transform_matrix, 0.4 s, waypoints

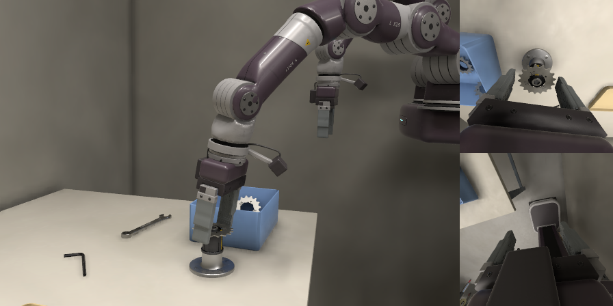R 344 67 207, 0 0 -100, 0 -100 0, 94. L 460 582 75, 16 0 -99, 6 100 1, 83. Camera 206 1208 308, 34 -93 -15, -94 -35 3
right matrix: 1.000 0.000 -0.002 0.344 0.000 -1.000 -0.002 0.067 -0.002 0.002 -1.000 0.207; gripper: 0.094
left matrix: -0.986 0.056 0.160 0.460 0.056 0.998 0.001 0.582 -0.160 0.010 -0.987 0.075; gripper: 0.083

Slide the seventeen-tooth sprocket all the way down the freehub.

right matrix: 1.000 0.000 -0.001 0.344 0.000 -1.000 -0.001 0.068 -0.001 0.001 -1.000 0.207
left matrix: -0.985 0.056 0.161 0.460 0.056 0.998 0.001 0.583 -0.160 0.010 -0.987 0.075; gripper: 0.061
